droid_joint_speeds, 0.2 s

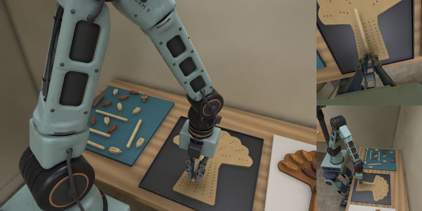R joints 22 18 -14 133 10 29 -45, 314 -196 66, 2 1 -100, 1 -100 -1, 12. Torso joints 385. Base. Camera -148 -301 674, 72 35 -60, 43 -90 -1

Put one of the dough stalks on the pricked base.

[0.24, 0.00, -0.03, 0.02, 0.03, -0.02, -0.29, 0.92, 0.000, 0.000, 0.000, 0.00]
